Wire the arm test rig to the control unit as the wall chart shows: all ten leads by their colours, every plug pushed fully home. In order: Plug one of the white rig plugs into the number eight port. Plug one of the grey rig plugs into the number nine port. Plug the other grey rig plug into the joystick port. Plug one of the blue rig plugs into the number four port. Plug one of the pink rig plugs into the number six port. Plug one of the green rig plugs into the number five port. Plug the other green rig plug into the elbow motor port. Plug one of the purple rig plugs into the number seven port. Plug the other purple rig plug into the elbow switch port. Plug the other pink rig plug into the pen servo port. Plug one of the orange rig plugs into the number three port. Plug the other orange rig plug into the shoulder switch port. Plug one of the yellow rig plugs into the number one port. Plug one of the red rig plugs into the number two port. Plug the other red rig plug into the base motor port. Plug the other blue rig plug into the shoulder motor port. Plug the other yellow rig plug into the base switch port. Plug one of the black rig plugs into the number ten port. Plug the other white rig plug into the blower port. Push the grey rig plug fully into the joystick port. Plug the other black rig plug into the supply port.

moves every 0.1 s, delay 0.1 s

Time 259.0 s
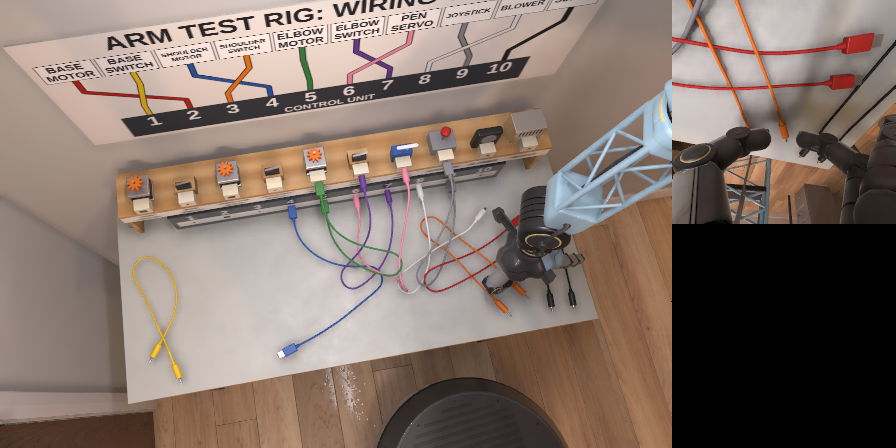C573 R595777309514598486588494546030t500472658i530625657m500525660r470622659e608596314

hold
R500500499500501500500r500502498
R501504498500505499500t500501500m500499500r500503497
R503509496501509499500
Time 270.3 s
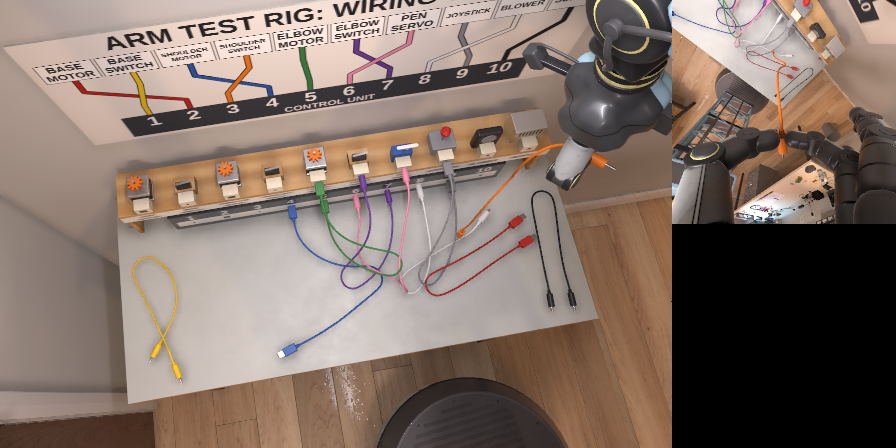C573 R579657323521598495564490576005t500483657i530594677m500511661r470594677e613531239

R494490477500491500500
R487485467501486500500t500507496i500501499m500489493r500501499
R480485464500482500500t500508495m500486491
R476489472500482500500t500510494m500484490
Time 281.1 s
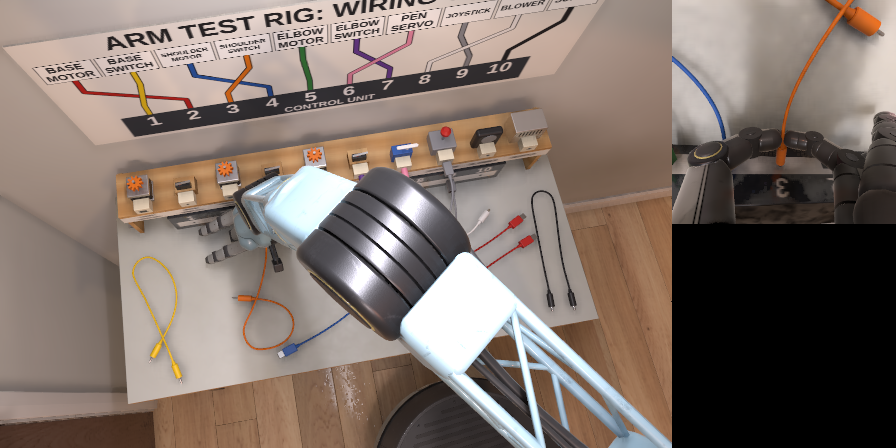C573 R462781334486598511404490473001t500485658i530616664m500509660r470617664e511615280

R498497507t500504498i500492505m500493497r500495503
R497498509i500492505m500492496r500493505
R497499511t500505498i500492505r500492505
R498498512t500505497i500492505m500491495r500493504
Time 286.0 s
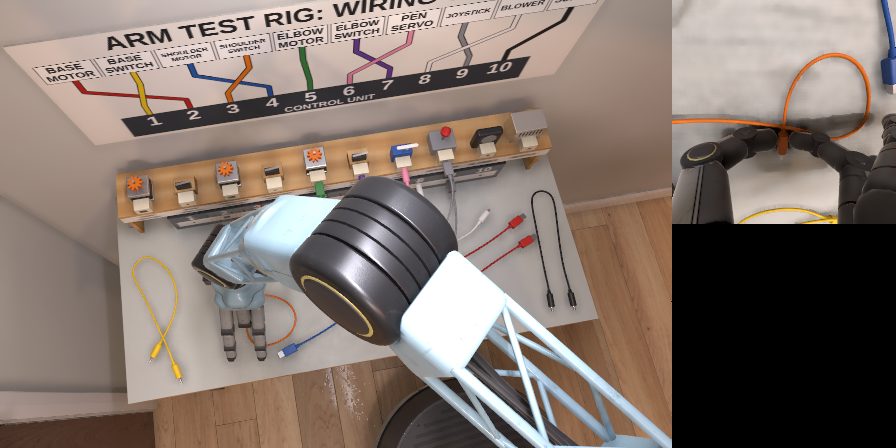C573 R456787301500600494501494400013t500480657i530623657m500517659r470624657e509619279

Rt500504501m500496501
Rt500504501m500496501
Rt500501499m500496498
Rt500503498i500498502m500493496r500496504
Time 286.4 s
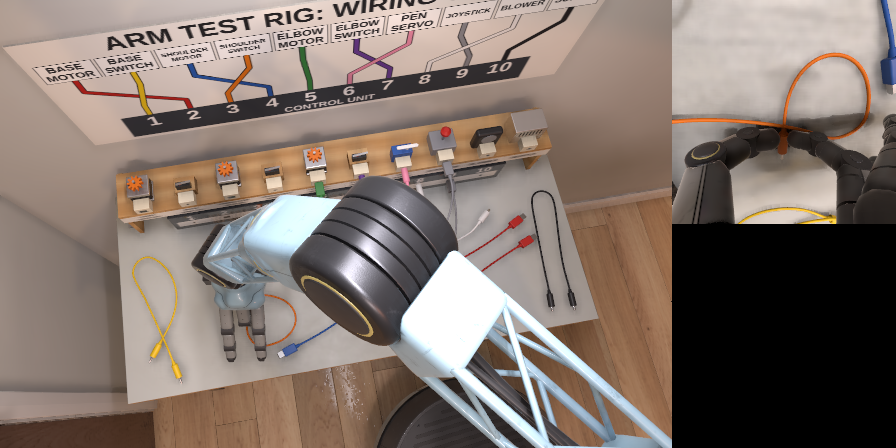C573 R456786301500600494501494400008t500483658i530624657m500514661r470625657e509618279

Rt500504498i500496503r500493506
Rt500503499i500496504m500495498r500494505
R500499500i500496503r500498502
R500496500i500496503r500498502
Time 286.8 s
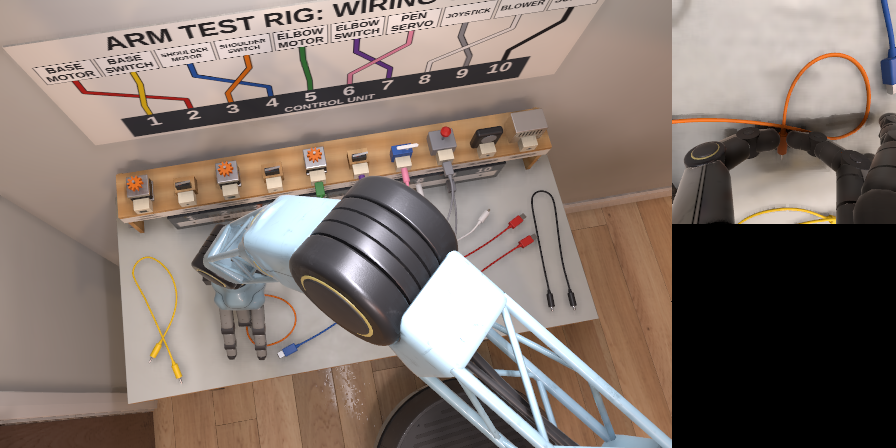C573 R456787300500600494501494400007t500483657i530621660m500513660r470619662e509619279

R500489500i500496503r500498501
R501482500r500501499
R500483500
R500492500
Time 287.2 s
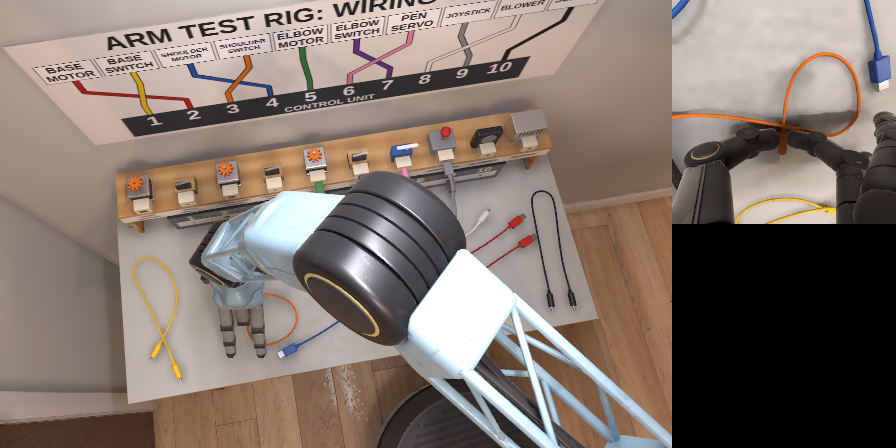C573 R456781300500600494501494400007t500483657i530617663m500513660r470616665e510615279

hold
hold
hold
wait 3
R495491500500505500500
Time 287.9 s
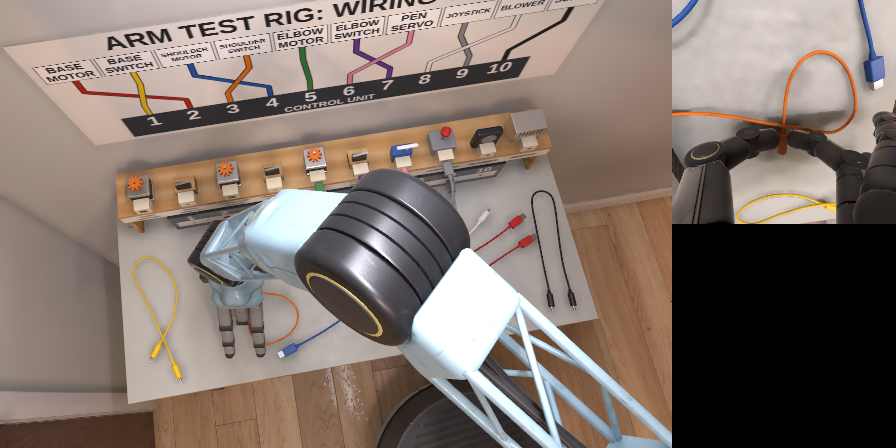C573 R456780300500600494501494400007t500483657i530616663m500513660r470617664e511613279

R487483500500511500500
R478485498500520500500e489494483
R473489497500528500500
R478479498500534500500
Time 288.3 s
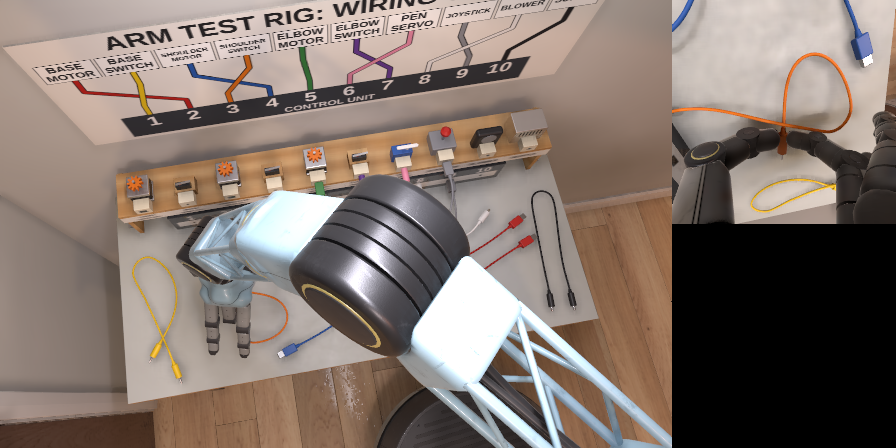C573 R450775300499600494484494401007t500483658i530616664m500513660r470617664e509611275

R490464499500537500500
R508450502499535501500
R524446506497531503500e523448493
R537455516493526506500e534454508
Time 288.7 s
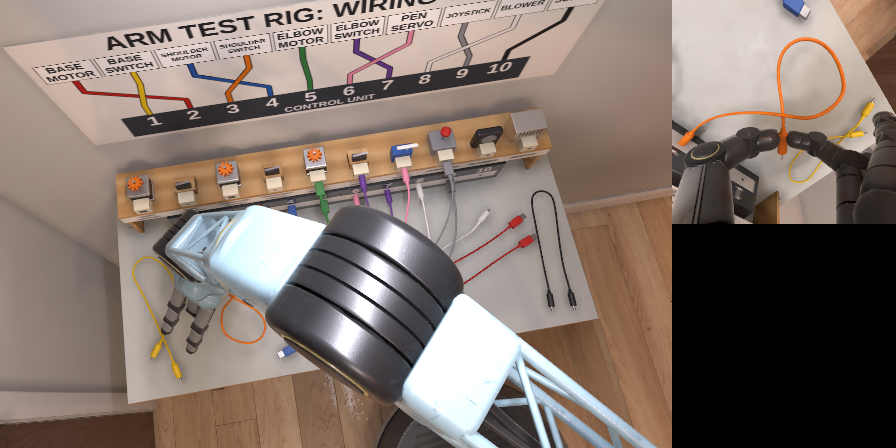C573 R446761300495600495436493423007t500483658i530616664m500513660r470617664e508600266

R546469524490521509500e543466524
R548482530489516511500e547478535
R546490532490513512500e548488540
R536498534493514511500e542499539
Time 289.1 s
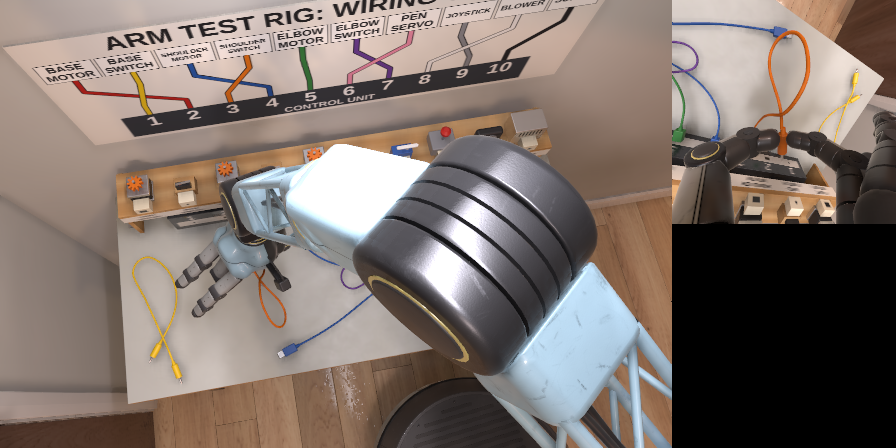C573 R463746309480597487416476451007t500483658i530616664m500513660r470617664e525583274

R524506537495518508500e532508534
R512512537497517504500e523514529
R504514533499514502500e512516521
R500511527500509501500
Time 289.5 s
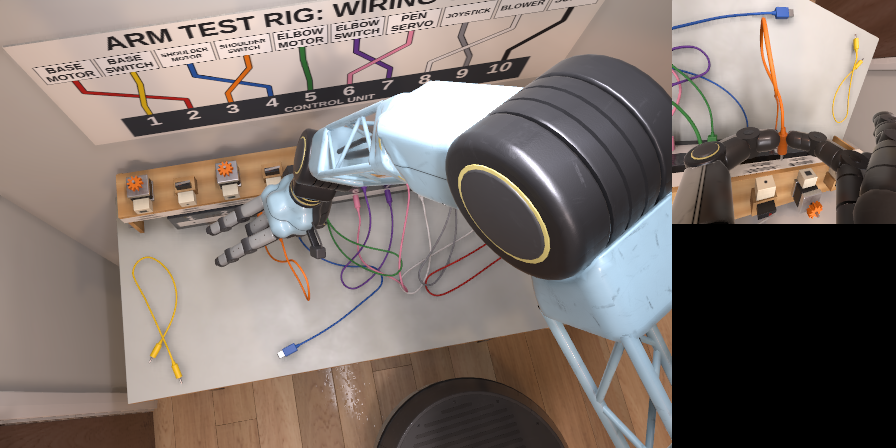C573 R474748324465593487411463474007t500483658i530616664m500513660r470617664e539585288

R498509520500504500500
R498506513501502500500
R499503505
hold
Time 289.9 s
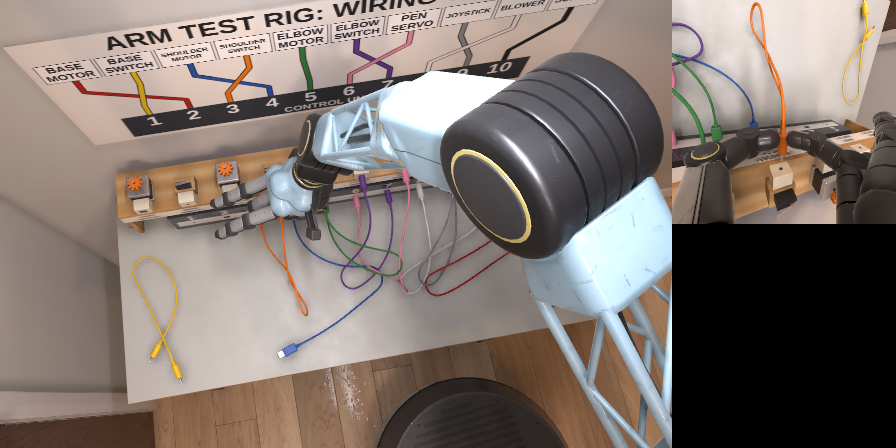C573 R474752334464593490409463483007t500483658i530616664m500513660r470617664e539591292

hold
hold
R500500501
R500499503
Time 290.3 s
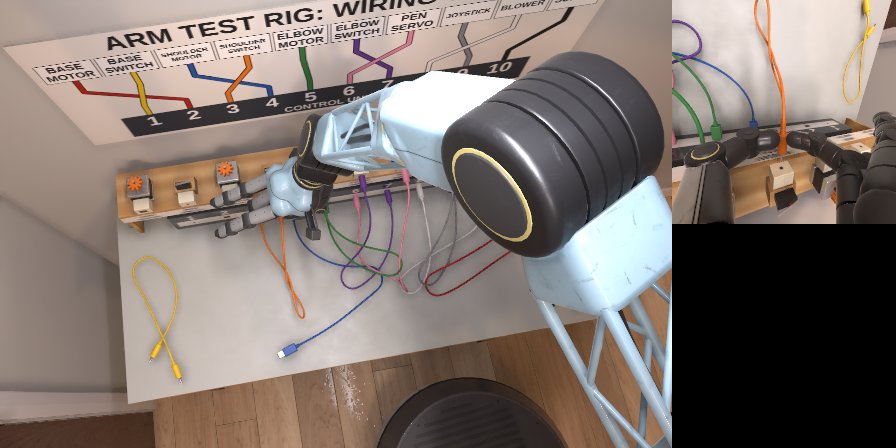C573 R474752334464593491409462483007t500483658i530616664m500513660r470617664e539591292

R500499504
R500499504499501500500
R499498504
R499498505
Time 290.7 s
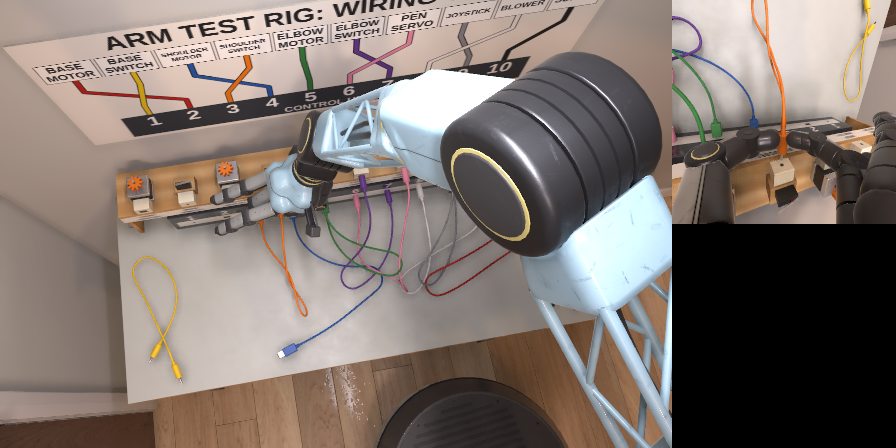C573 R473752335463593490409462483007t500483658i530616664m500513660r470617664e539591292

R499499505
R499502504
R499503503
R498503503
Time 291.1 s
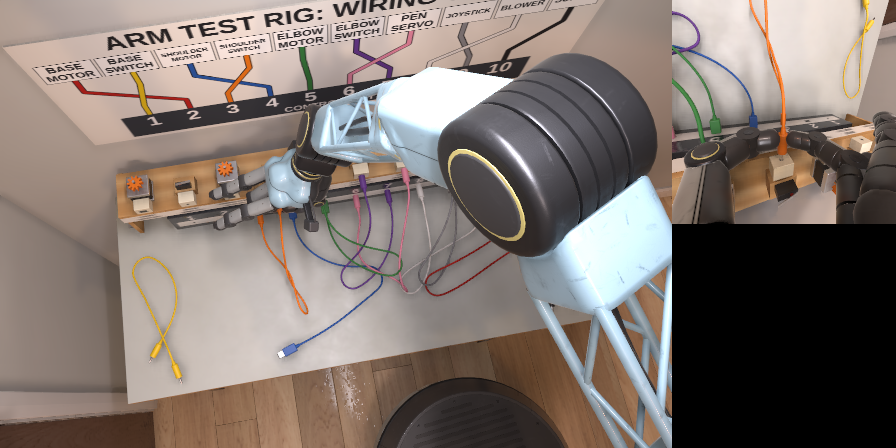C573 R473751337463593490409462484007t500483658i530616664m500513660r470617664e538592292

R498503503
R499501504
R500499504
R501500503500500500500
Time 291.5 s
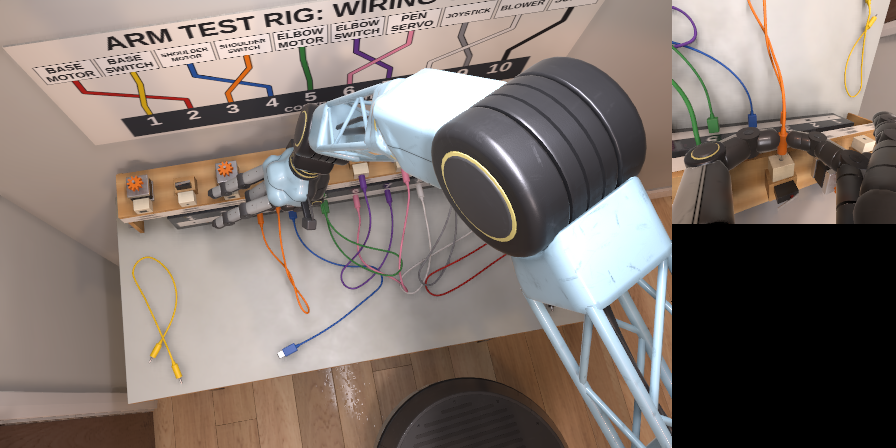C573 R472752338464593490409463484007t500483658i530616664m500513660r470617664e537594293

hold
hold
hold
R500499502
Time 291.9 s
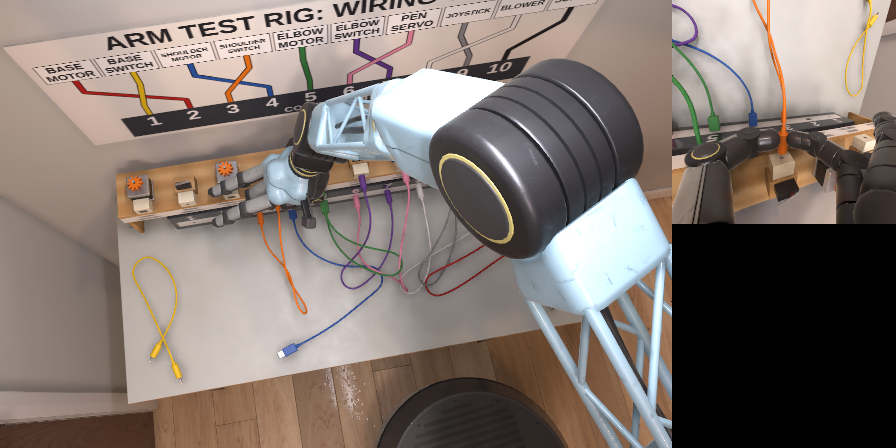C573 R472752339464593490409463484006t500483657i530616664m500513660r470617664e537594293

R500499504
R499499506
R499500506
R499500505t500504498i500499501m500494497r500502498
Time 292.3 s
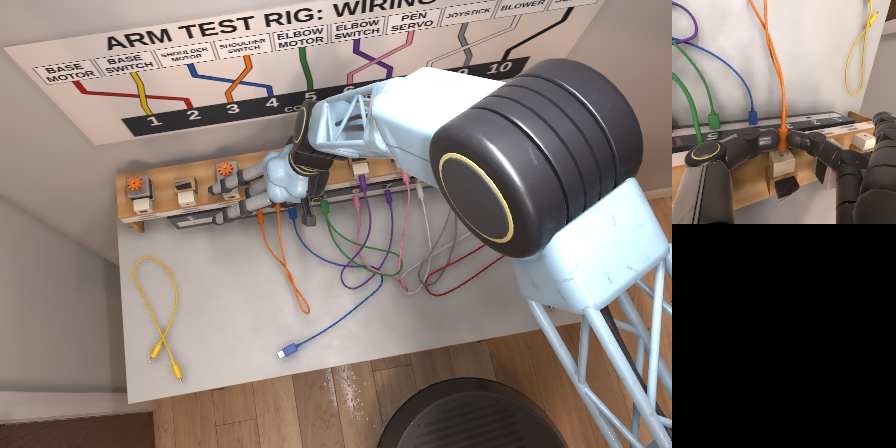C573 R472752340464593490409463484006t500483658i530616664m500512660r470617664e537594293

R500500505i500498502m500493497
R499500505t500505498i500497502m500492496r500501499
R499500505
R499500506t500506497i500497502m500491495
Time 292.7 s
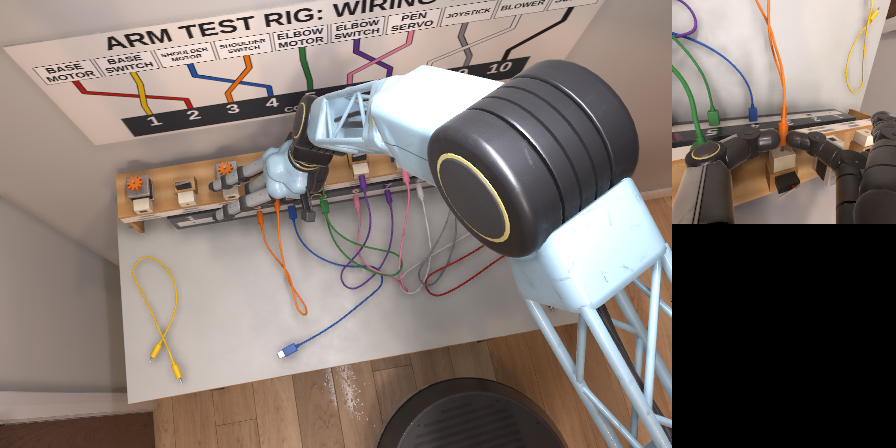C573 R472752342464593490409463484005t500483658i530614665m500512660r470615665e537595293

R499500506t500507497i500497502m500490495r500502498
R499500505
Rt500508496i500497502m500488494r500502498
hold
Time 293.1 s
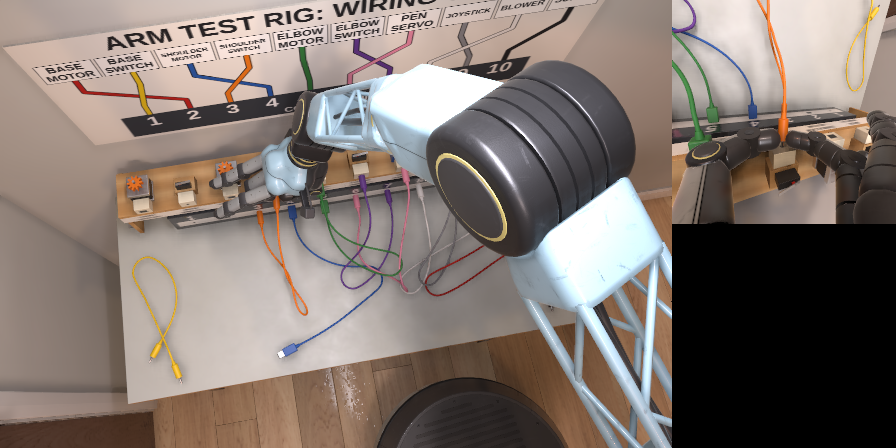C573 R471752343464593490409463484005t500483658i530611667m500512660r470612667e537596293

Rt500509495i500497502m500487493r500504497
hold
Rt500510494i500497502m500486491r500504497
R501500497i500497502m500485491r500503498
R502500492i500496502m500484491r500502499
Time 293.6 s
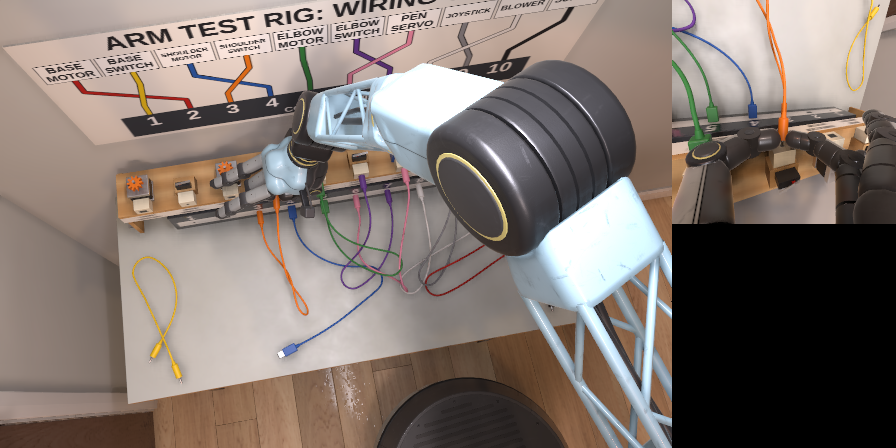C573 R471752343464593490409463484005t500484658i530607670m500512660r470611668e537596294

R502501488
R502500487t500511493i500497502m500483489
R503500488t500512493i500498501m500482489r500499500
R503500489t500512492i500497502m500481488r500498501e500495496
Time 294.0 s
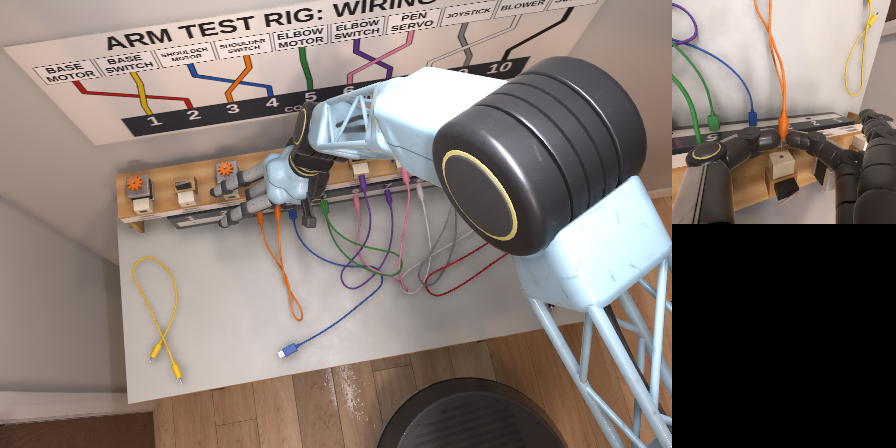C573 R472752339464593491409463484005t500484658i530603672m500512661r470613667e538594293

R503500488t500513492i500497502r500496503
R502499488i500497502m500480487r500493504
R501499493t500514491i500497501m500479487r500495503
hold
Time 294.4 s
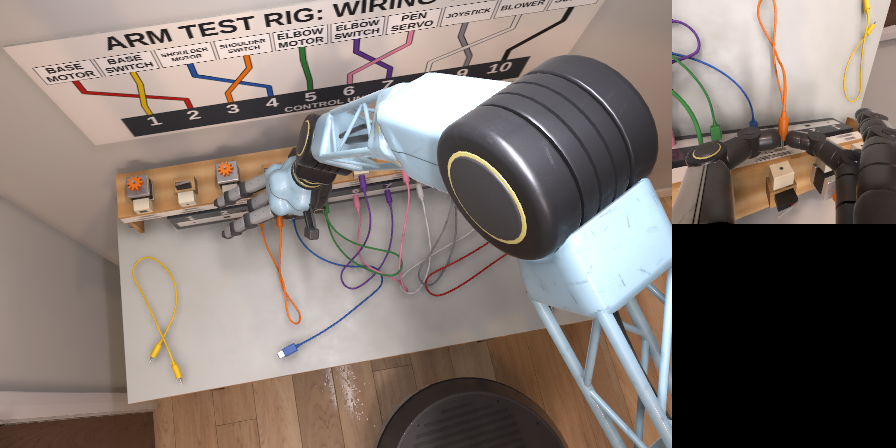C573 R473752334464593491409463484005t500484658i530600674m500512661r470606671e538592292

Ri500497501m500478485r500496502
hold
Ri500498501r500495503
Rt500515490i500498501r500495502
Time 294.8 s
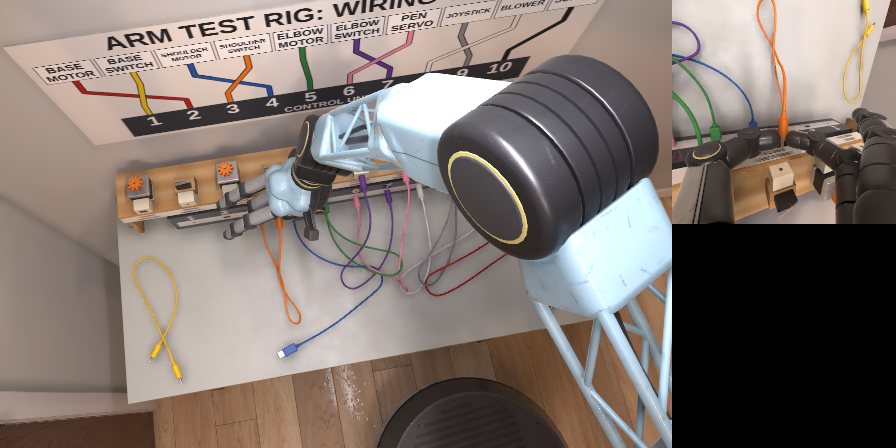C573 R473752334464593490409463484005t500484658i530597675m500512661r470602673e538591292

hold
R501498501501501500500
R501496502503501501500r500497501
R501495502504501501500
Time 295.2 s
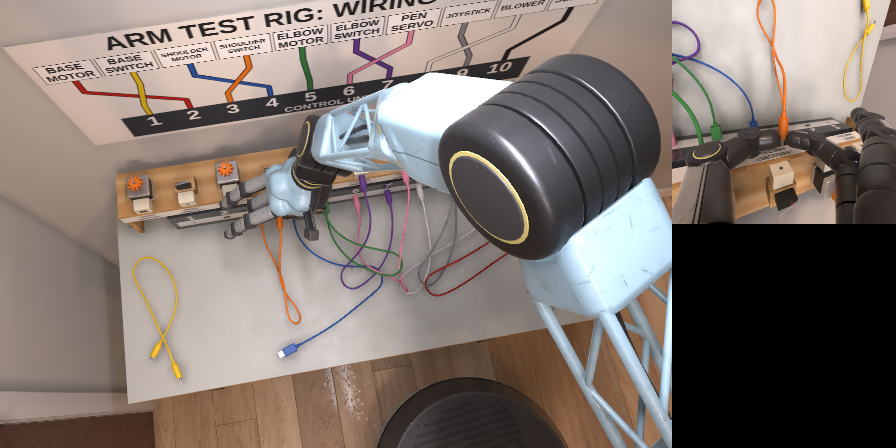C573 R473752334463593492409463484005t500484658i530595676m500512661r470597675e539591291

R502496502504501500500
R500499503
R498502503
R498504504
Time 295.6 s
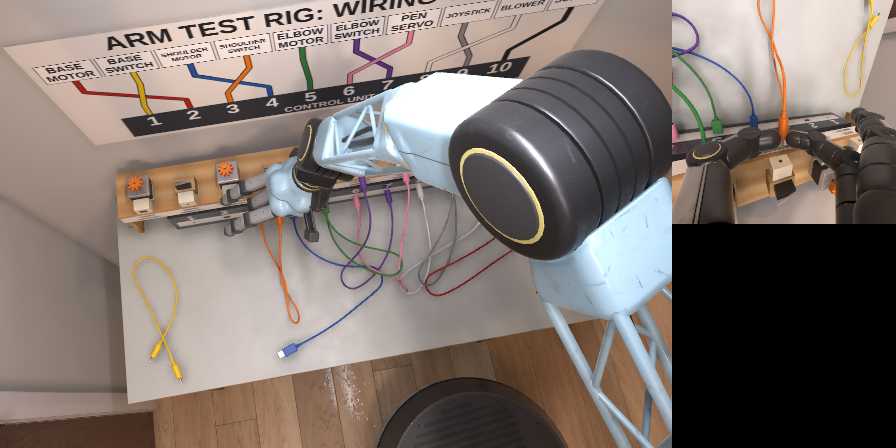C573 R473751335463593496409463484005t500484658i530595676m500512661r470595676e540589291

R498503504
R499501504
R500499504
hold
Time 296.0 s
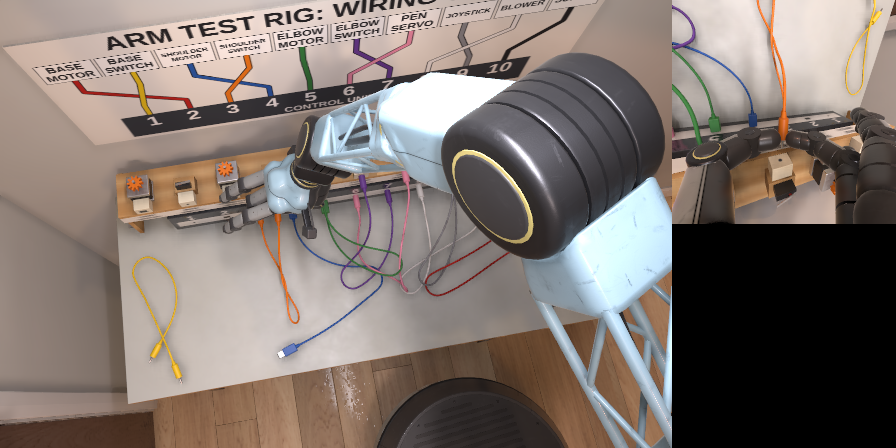C573 R472752337463593496409463483005t500484658i530595676m500512661r470595676e539591292

hold
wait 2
R500500502
R500500504
R500500505
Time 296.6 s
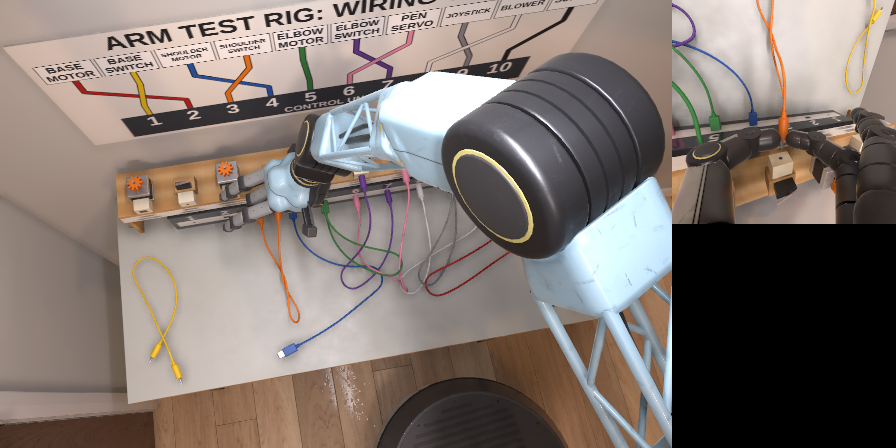C573 R472751338463593496409463484005t500484658i530595676m500512661r470595676e539591292

R499500505
R499500504
R499500504
R499499504
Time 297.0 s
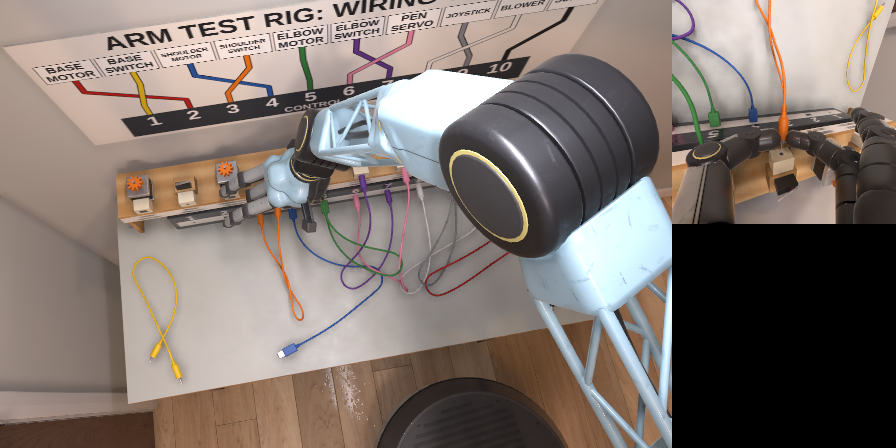C573 R472752340463593496409463483005t500484658i530595676m500512661r470595676e539592292

R500499504
R500500504
R499500504
hold
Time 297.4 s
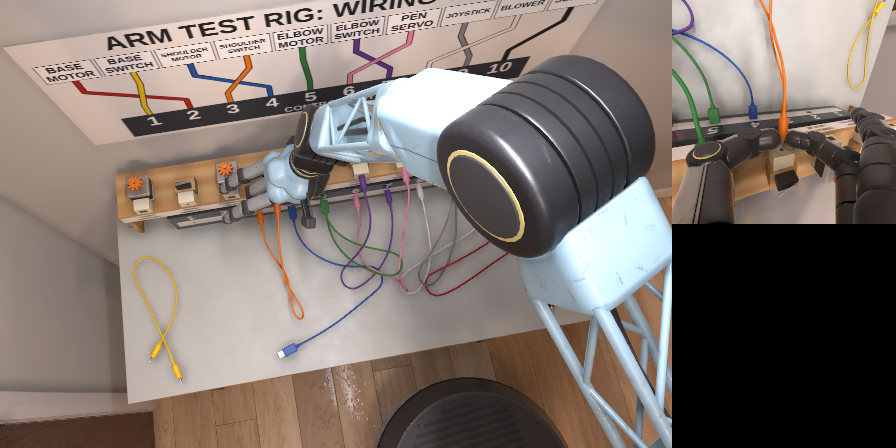C573 R472752341463593496409463484005t500484658i530595676m500512661r470595676e538593292

hold
hold
R501500500
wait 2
R501499492
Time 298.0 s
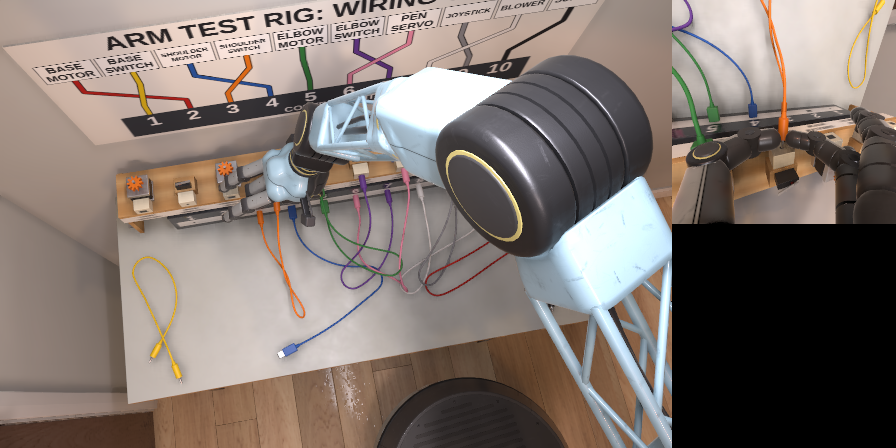C573 R472752342463593496409463484005t500484658i530595676m500512661r470595676e538593292

R502497481500500499500
R501496474499499498500
R499498470499499497500e489489485
R494506469499498496500e478496480
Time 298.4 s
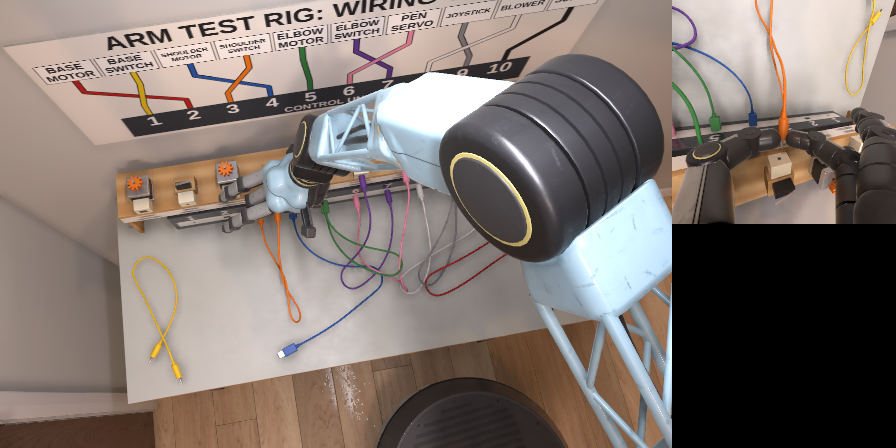C573 R472751335464593496408464483005t500484658i530595676m500512661r470595676e538590290

R486514470500498494500e467505476
R479521472501497492500e456515471
R474526475502496491500m500478486e450522466
R473529477502496491500e449528463
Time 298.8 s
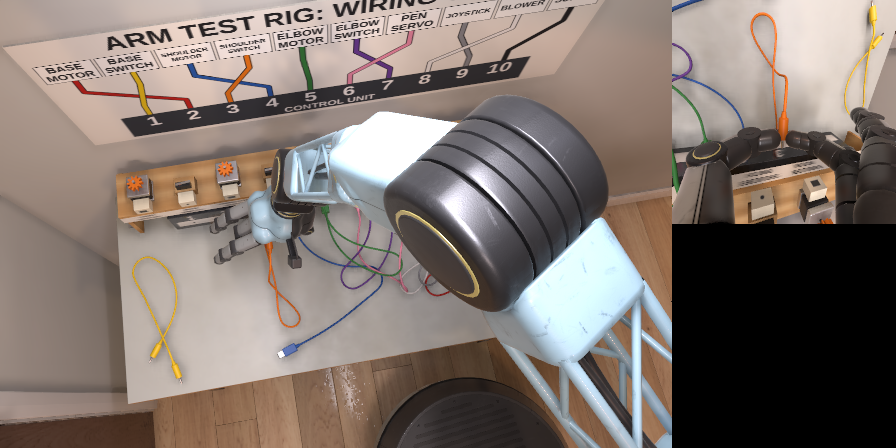C573 R467756322472596494406471480005t500484658i530595676m500512661r470595676e525591281

R473530478503496491500
R475529480503497492500
R478528482503497493500
R484525487502497494500
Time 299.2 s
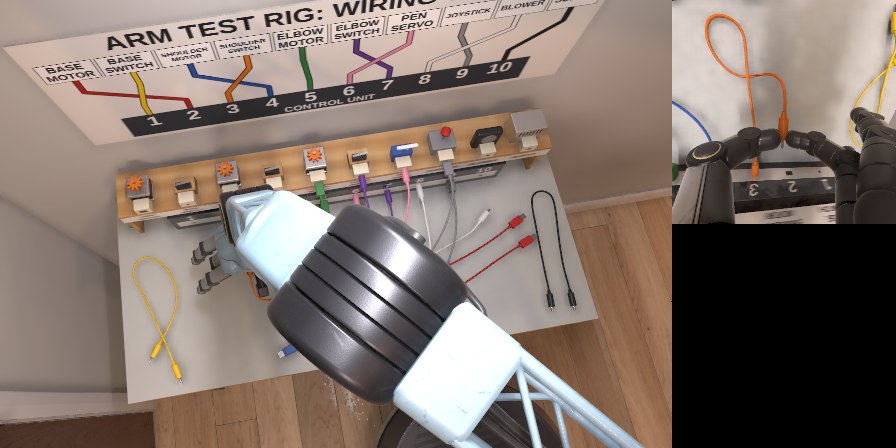C573 R455769313485599496405484474005t500484658i530595676m500512661r470595676e505605266

R489523491502498496500
R492520495502498498500
R494517497501498499500
R496515498501499499500
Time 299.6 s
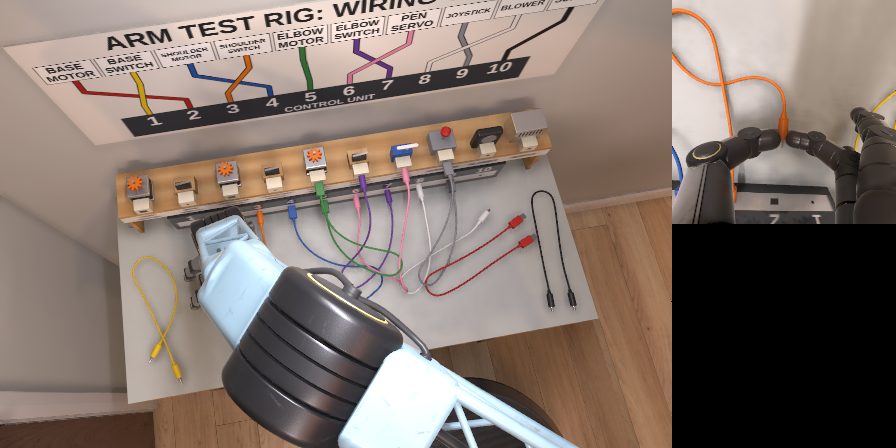C573 R450780308492600498405492470005t500484658i530595676m500512661r470595676e496616258

R497514498501499499500t500513491m500480488
R498511498500499499500t500506496m500491495
Rt500499500m500499500
R500504499m500501500
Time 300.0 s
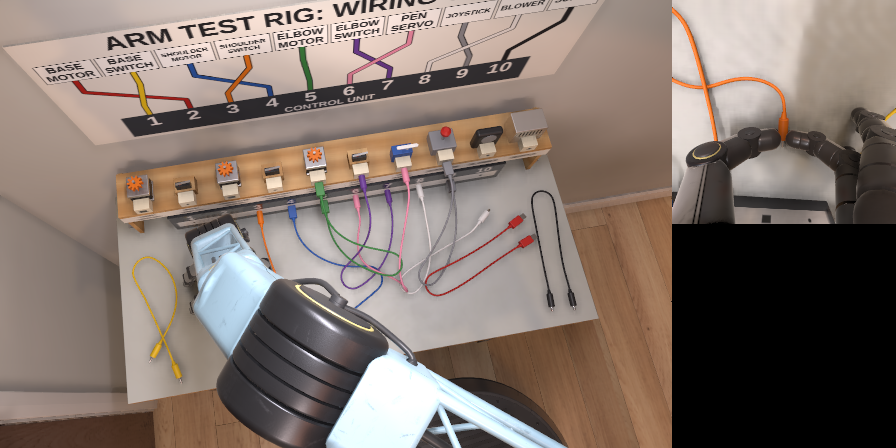C573 R448785308493600498405493469005t500484658i530596676m500512661r470595676e494621258

Rt500499500
Rt500498500m500502500
Rt500497500m500503500
Rt500494500i500505498m500506500r500505498
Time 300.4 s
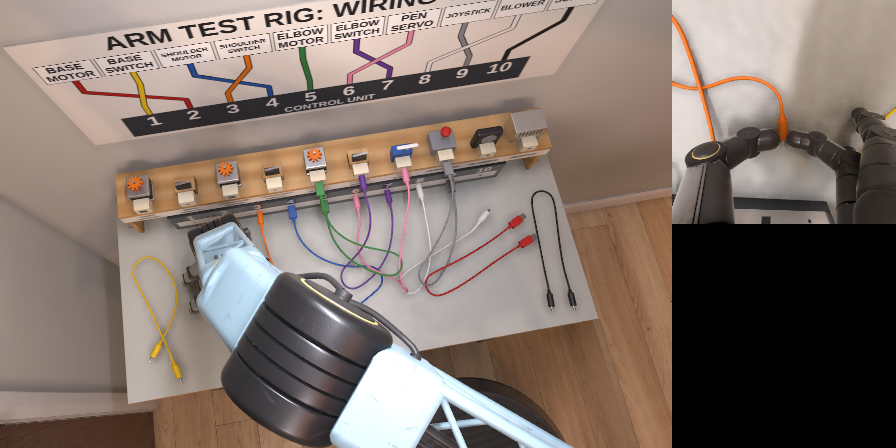C573 R448785308492600498405492469007t500483658i530596676m500513661r470596676e495621259

Rt500493500i500508496m500508500r500513493
Rt500495500i500515492m500506499r500524485
Ri500526482r500518489
Rt500500499i500522483r500515489
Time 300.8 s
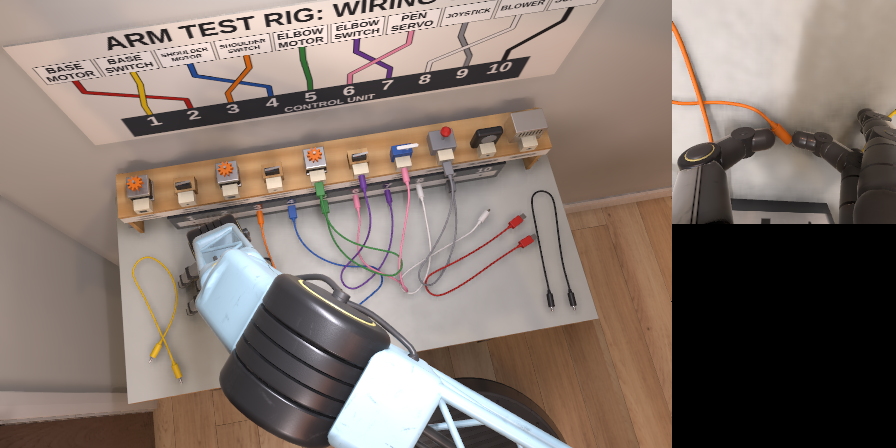C573 R448786308493600498405492469021t500476658i530605671m500521661r470609668e494622258

Ri500512490
Ri500503498
Rr500504496
Rt500500501
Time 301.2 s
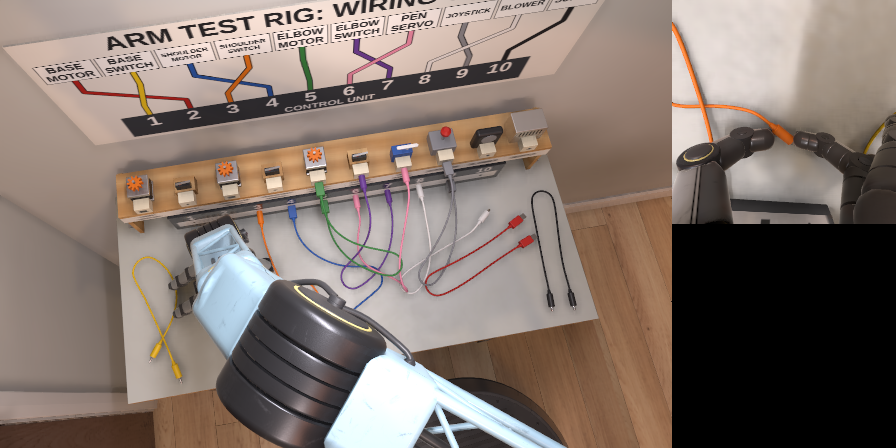C573 R448786307494600498405493469023t500476657i530626656m500522660r470621660e494622257

hold
R501500497r500503497
R503502493
R504502491e497498493
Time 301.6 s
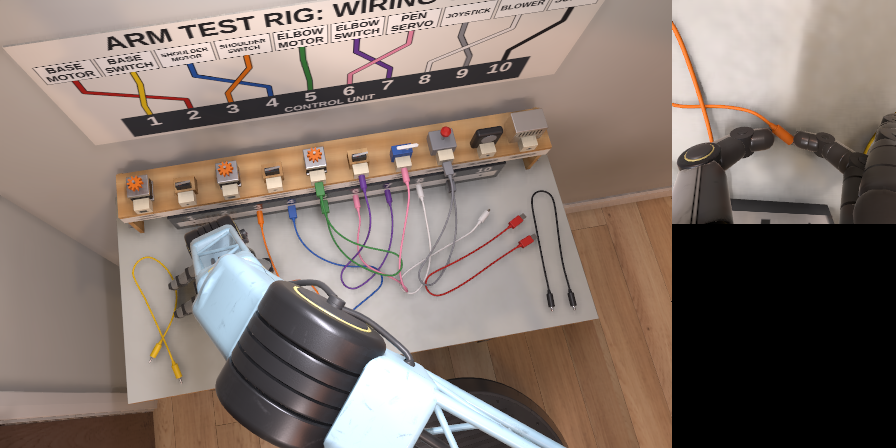C573 R448786307494600498405494469023t500476658i530624658m500522660r470621660e494622257

R503502491e497498493
R502502493r500503497e499499497
Re500500499
hold
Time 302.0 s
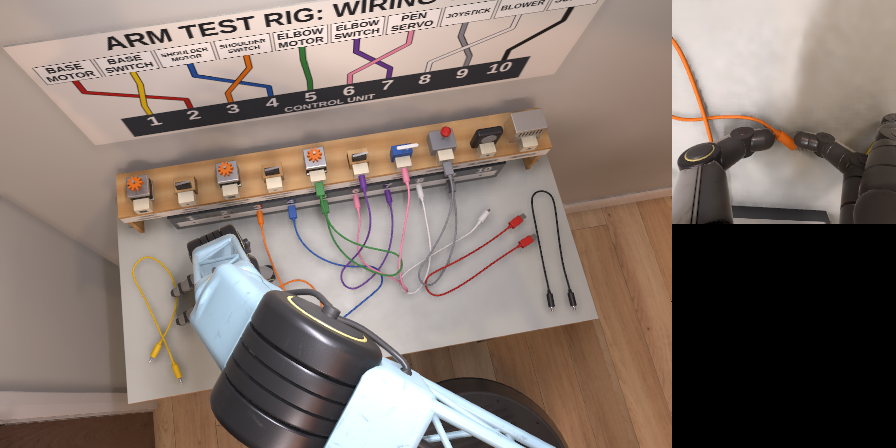C573 R449786304494600498405494469022t500477658i530623658m500522660r470620661e493621255

Rm500499500r500505496
Rt500503501m500496500
Rt500504501m500495500
Rm500495500
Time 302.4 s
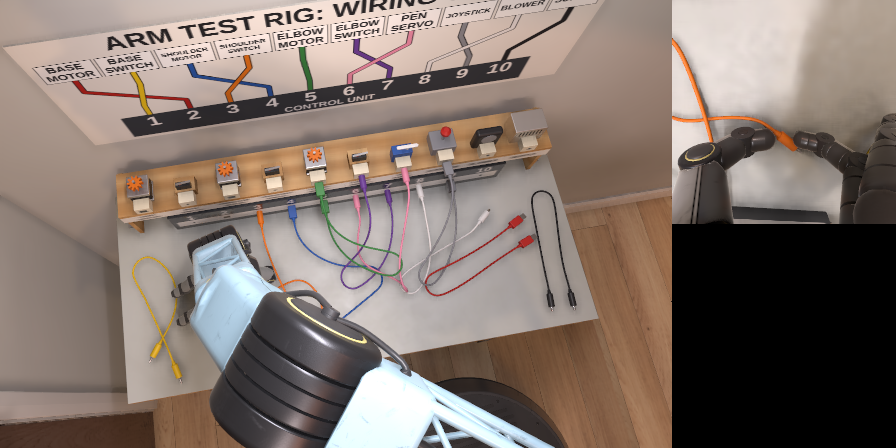C573 R449786304494600498405494469020t500477657i530623658m500521660r470622660e493621254

Rt500503500m500495500
Rt500503500m500495500
Rt500501499i500501499m500495497r500501499
Rt500506496i500497502m500488492r500498502
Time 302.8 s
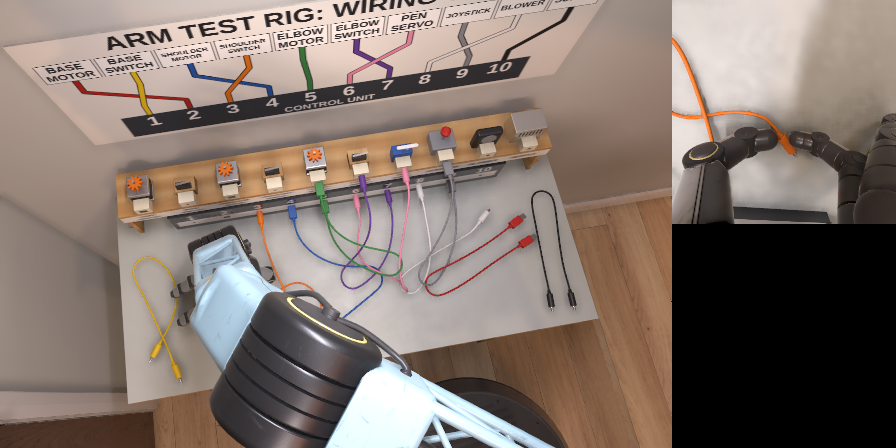C573 R449786303494600498405494469011t500481657i530623658m500515661r470623659e493621254

Rt500511494i500494505m500482488r500494505
Rt500510494i500492507r500491507
R500500500t500508497i500493505m500488494r500491507
Rt500504499i500493505m500492497r500493505
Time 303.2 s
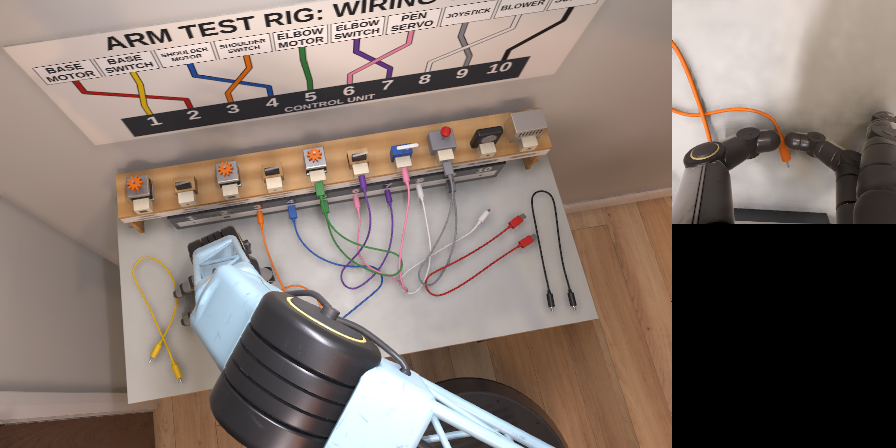C573 R449787303494600498405494469004t500484656i530615665m500511657r470615665e493621254

Rt500505498i500494504m500491496
R501498501t500508497i500494504m500488494
R501495501t500509496i500496503m500486492
R501490500t500510495i500496503m500484491r500497502
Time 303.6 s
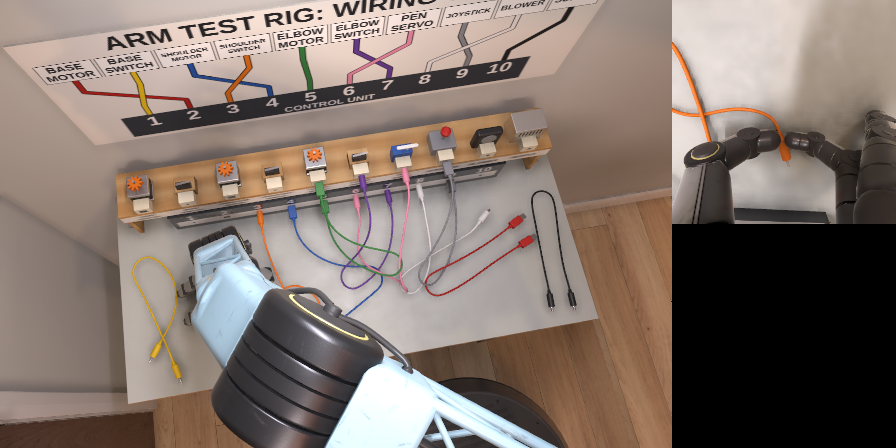C573 R449786303493600498405493469004t500484656i530610669m500511658r470610669e493621255

R500485500t500509496m500486493r500497502
R500486500t500506498i500499500m500491496
R500492500i500501499m500490495
R500496500
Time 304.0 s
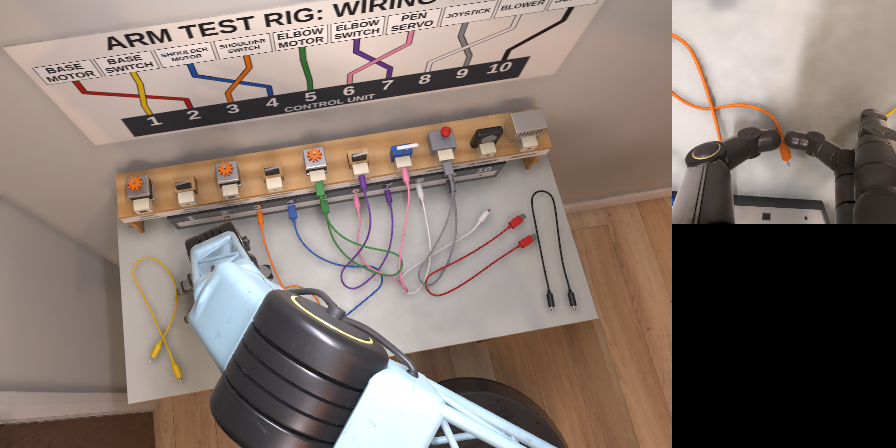C573 R449781303494600498405493469003t500484657i530605672m500511659r470607671e494617254

hold
hold
hold
R502486500
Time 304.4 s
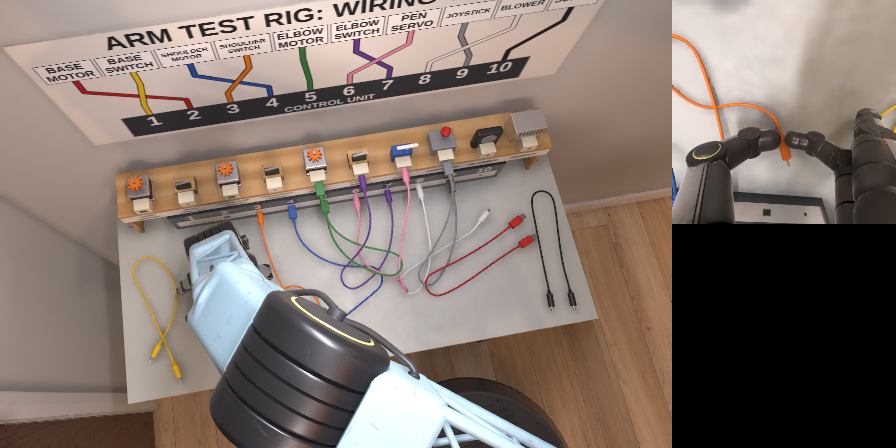C573 R449780303494600498405494469003t500484658i530603674m500511660r470606671e494616254

R503471500500501501500
R504457501500502502500t500507496m500489494
R507451501499502503500t500507497m500490495e516458497
R509448502498502504500t500507496m500489494
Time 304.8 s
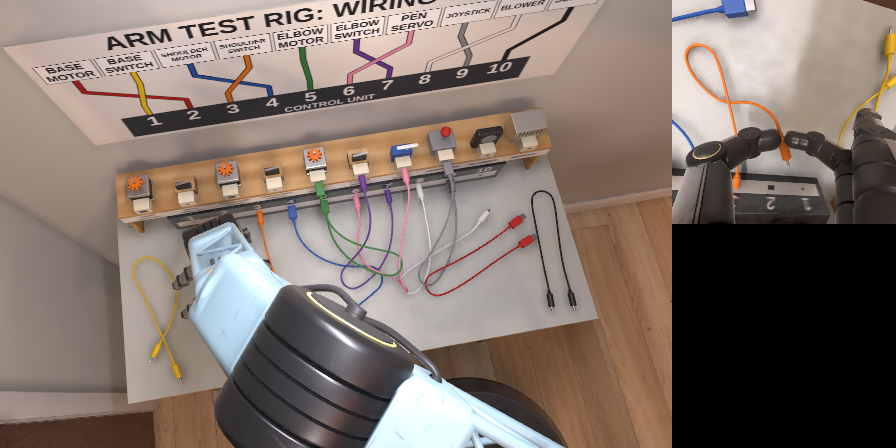C573 R451766303491600499405491470003t500484658i530603674m500511660r470606671e497606253

R515450504498503505500t500509495m500486492
R527458510497504508500t500510495m500484491e534457514
R539470515496506512500t500511493m500482489e540463525
R542486519497507513500t500513492m500480487e543475536
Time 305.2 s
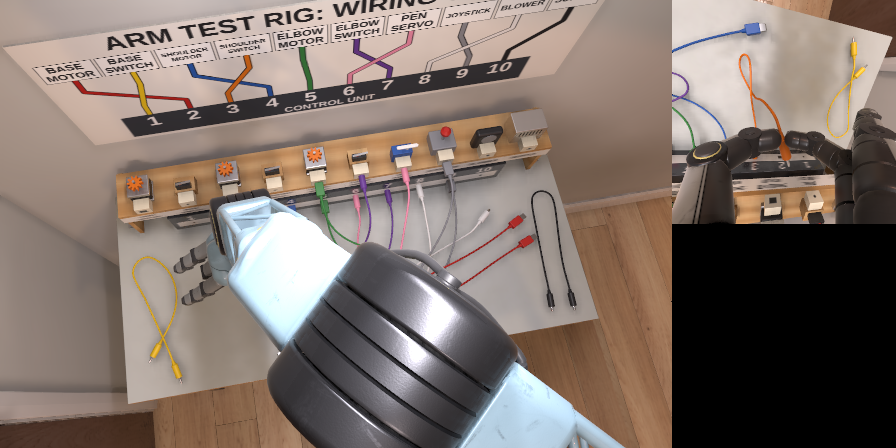C573 R459747306480598496405480476003t500485658i530603674m500511660r470606671e509586255

R540498521497506512500t500514492m500478486e542488542
R532506525498505510500e537500543
R520511531499505506500e526510538
R510513532499504503500t500513492m500479487e512516528
